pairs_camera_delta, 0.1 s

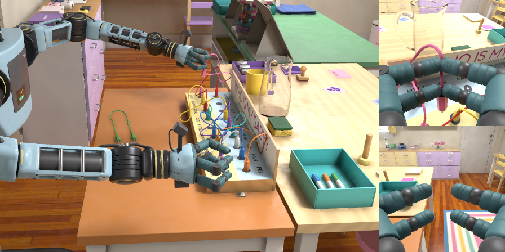R 92 75 960, 100 -2 9, 9 42 -90, 19, tips 19 -18 109, 19 18 109, -19 18 109, -19 -18 109. L 78 -229 1709, 93 34 -12, -24 34 -91, 0, tips 19 5 109, 19 -7 108, -19 -8 108, -19 8 108. Base. Camera 696, 2 -91 -42

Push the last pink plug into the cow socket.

R: position x=+0 y=+0 z=+0 rotation rx=+0.1 ry=+0.0 rz=-0.1 grip=-1 thumb thumb_x=+0 thumb_y=+0 thumb_z=+0 index index_x=+0 index_y=+0 index_z=+0 middle middle_x=+0 middle_y=+0 middle_z=+0 ring ring_x=+0 ring_y=-1 ring_z=+0 | L: position x=+51 y=+17 z=-22 rotation rx=+0.9 ry=-7.0 rz=-8.6 thumb thumb_x=+0 thumb_y=-6 thumb_z=-4 index index_x=+0 index_y=+11 index_z=-8 middle middle_x=+0 middle_y=+9 middle_z=-7 ring ring_x=+0 ring_y=-9 ring_z=-7 | base forward=+0 left=+0 turn_left=+0.0
